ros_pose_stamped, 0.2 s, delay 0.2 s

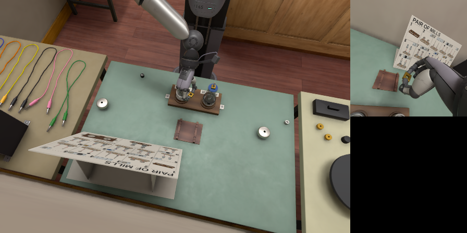R 537 18 205, 15 31 -94, 92 -40 1, 7, tips 15 25 91, 15 50 92, 5 37 55, -8 31 50. Base. Camera 938 32 897, -40 -7 -91, -21 98 2
pose: {position: {x: 0.5375, y: 0.0182, z: 0.2050}, orientation: {x: -0.823, y: -0.540, z: -0.149, w: 0.092}}
gripper: {position: 0.0067}
thumb: {thumb_x: 0.0146, thumb_y: 0.0246, thumb_z: 0.0905}
index: {index_x: 0.0151, index_y: 0.0505, index_z: 0.0921}
middle: {middle_x: 0.0055, middle_y: 0.0374, middle_z: 0.0552}
ring: {ring_x: -0.0083, ring_y: 0.0308, ring_z: 0.0503}
base: {forward: 0.0000, left: 0.0000, turn_left: 0.000}

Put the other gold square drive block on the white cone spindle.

pose: {position: {x: 0.5227, y: 0.0127, z: 0.2117}, orientation: {x: -0.799, y: -0.575, z: -0.144, w: 0.099}}
gripper: {position: 0.0000}
thumb: {thumb_x: 0.0148, thumb_y: 0.0277, thumb_z: 0.0891}
index: {index_x: 0.0160, index_y: 0.0453, index_z: 0.0897}
middle: {middle_x: 0.0055, middle_y: 0.0375, middle_z: 0.0552}
ring: {ring_x: -0.0083, ring_y: 0.0307, ring_z: 0.0504}
base: {forward: -0.0002, left: -0.0001, turn_left: 0.000}
